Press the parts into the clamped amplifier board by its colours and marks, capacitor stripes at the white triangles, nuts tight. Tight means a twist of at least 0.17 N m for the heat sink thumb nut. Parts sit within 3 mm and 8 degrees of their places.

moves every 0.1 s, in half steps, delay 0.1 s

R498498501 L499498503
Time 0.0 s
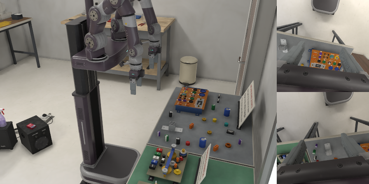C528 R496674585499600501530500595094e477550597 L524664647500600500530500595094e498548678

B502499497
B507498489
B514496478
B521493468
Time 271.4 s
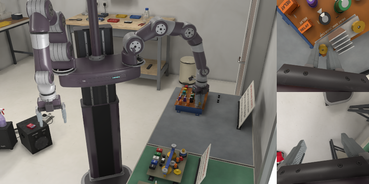C528 R402674505500600501597500526094e401550527 L595718616500600501597500522023e565597611

L497496499500604500500
L497496499498604501500
L498496501499606503500
L498496501501604502500
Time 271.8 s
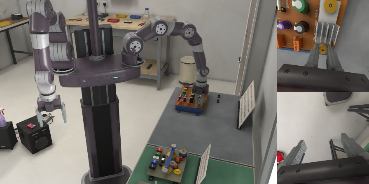C528 R402674505500600501597500526094e401550527 L595718616500600500584500445023e565597611

L497496499500594500500
L497496499500578500500
L497496499500546500500
hold
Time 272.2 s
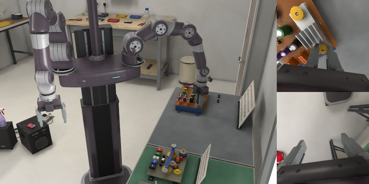C528 R402674505500600501597500526094e401550527 L595718616500600501542501409023e565597611

hold
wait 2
L497496499500500500510
L497496499500500500509
hold
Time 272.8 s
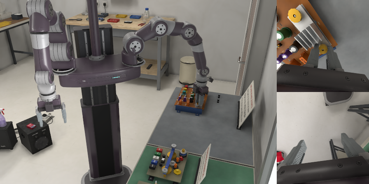C528 R402674505500600501597500526094e401550527 L595718616500600501541501409033e565596611

L498498501
L498498501500494500500
L499496498500462500500
L498494497500428500500
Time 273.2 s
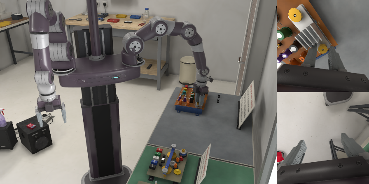C528 R402674505500600501597500526094e401550527 L595717616500600501546501411032e565596611

L496494498500404500500
L496496498502390499500
L497498499502384499500
L498498501499382498500
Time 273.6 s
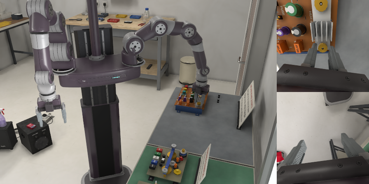C528 R402674505500600501597500526094e401550527 L595717616500600501595501467032e565596610

L498498501499382498500
L498498501500384500500
L497498499500384500500
L497498499500384500500
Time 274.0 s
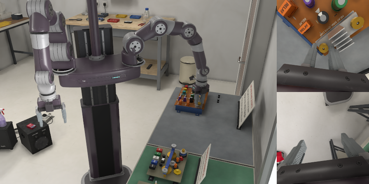C528 R402674505500600501597500526094e401550527 L595717616500600500585500553032e565596610

L498496501500384500500
L498496501500382500500
L497498499500382500500
L497498499500384500500
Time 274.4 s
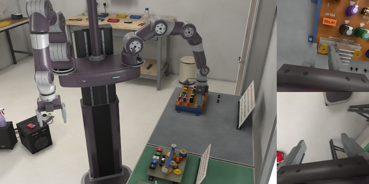C528 R402674505500600501597500526094e401550527 L595717616500600500511500599032e565596611

L498498501500384500500
L498498501502382499500
L499498498502382499500
L499498498500384500500
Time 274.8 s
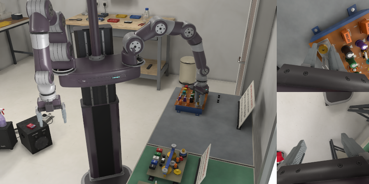C528 R402674505500600501597500526094e401550527 L595717616500600500429500571032e565596610

L498498501500384500500
L498498501499382498500
L497498499501382497500
L497498499502384499500
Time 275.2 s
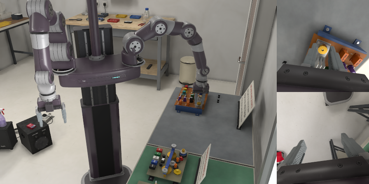C528 R402674505500600501597500526094e401550527 L595717616500600500401500489032e565596610

Re501500502 L498498501500384500500e507496500
L498498501500384500500
L498498501500384500500
L498498501502390499500
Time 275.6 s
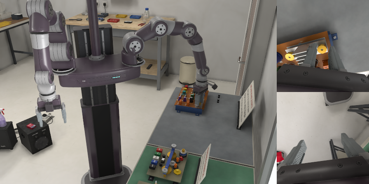C528 R402674505500600501597500526094e401550527 L595717616500600500446500416032e566596611

L497500502502420499500
L498502504500454500500
L499500503500480500500
hold
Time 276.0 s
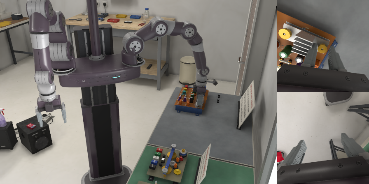C528 R402674505500600501597500526094e401550527 L595717616500600500495500400032e566596611

hold
hold
L497498499499500498468
hold
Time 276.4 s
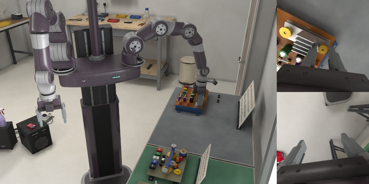C528 R402674505500600501597500526094e401550527 L595717616500600500496500400032e566596611

hold
hold
hold
hold
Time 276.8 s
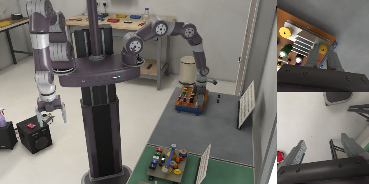C528 R402674505500600501597500526094e401550527 L595717616500600500495500400023e566596611

hold
hold
L497498499500518500500
L497498499500550500500
L497498499500578500500
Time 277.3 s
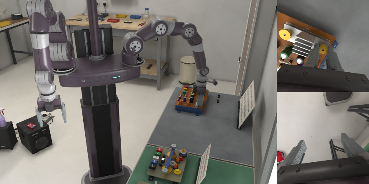C528 R402674505500600501597500526094e401550527 L595717616501600500478500403023e566596611

L497498499500594500500
L497498499500602500500
L497498499500604500500
L497498499500604500500
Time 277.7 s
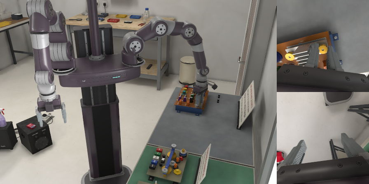C528 R402674505500600501597500526094e401550527 L595717616501600500417500444023e566596611

L497498499500604500500
L497498499501606502500
L497498499501606502500
L497498499498604501500
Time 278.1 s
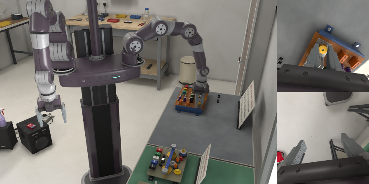C528 R402674505500600501597500526094e401550527 L595717616500600501402500521023e566596611

L497498499498604501500
L497498499500606500500
L497498499501606502500
L497498499501604502500
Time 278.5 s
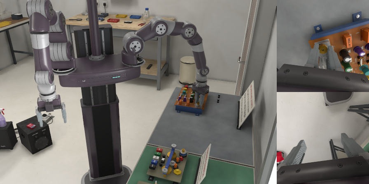C528 R402674505500600501597500526094e401550527 L595717616500600500447500585023e566596611

L497498499501604502500
L497498499498606501500
L497498499498606501500
L497498499500604500500
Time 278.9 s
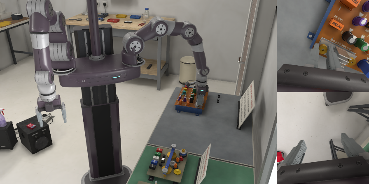C528 R402674505500600501597500526094e401550527 L595717616500600500524500597023e566596611

L497498499500604500500
L499498498500604500500
L499498498500604500500
L499498498500606500500
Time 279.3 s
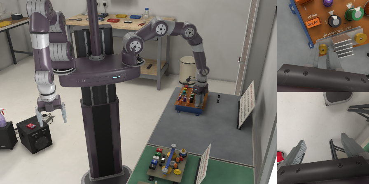C528 R402674505500600501597500526094e401550527 L595718616500600501586500550023e566596611

L497498499500606500500
L497498499500604500500
L497498499498604501500
L497498499498604501500
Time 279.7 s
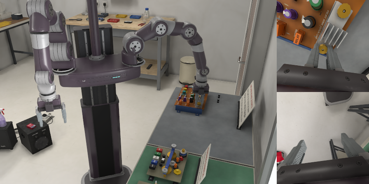C528 R402674505500600501597500526094e401550527 L595718616500600501596500473023e566596611

L497496499500604500500
L497496499500600500500
L497496499501588502500
L497496499501562502500
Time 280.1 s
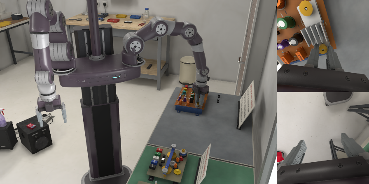C528 R402674505500600501597500526094e401550527 L595718616500600501553500415023e566596611

L497496499500530500500
hold
hold
L497496499500498500510
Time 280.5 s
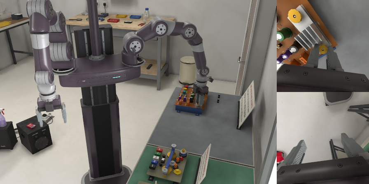C528 R402674505500600501597500526094e401550527 L595718616500600501541501409023e566596611

L497496499500500500509
L497496499500494500500
L497496499500464500500
L498496497500432500500
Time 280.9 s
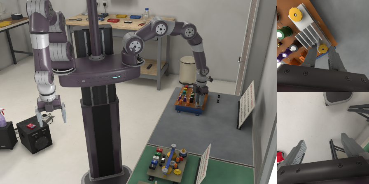C528 R402674505500600501597500526094e401550527 L595717616500600501551501414032e566596611

L498496497500410500500
L497496499501396497500
L498498501501390497500
L498498501500390500500
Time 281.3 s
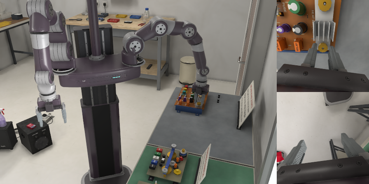C528 R402674505500600501597500526094e401550527 L595717616501600501596500473032e565596610

L497498499500390500500
L497498499500390500500
L497498499500392500500
L498498501500392500500
